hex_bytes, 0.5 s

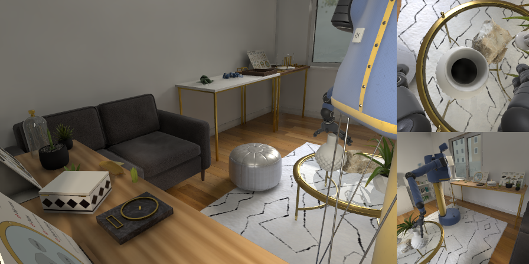R 893 733 1759, 37 87 33, 69 -2 -72, 152, tips 0 -117 159, 15 116 162, -15 117 161. Base. Camera 1306, -2 33 94, 100 5 0

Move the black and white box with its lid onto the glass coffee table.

8017FC6FE80080080000080085184680076485A800768860800800800
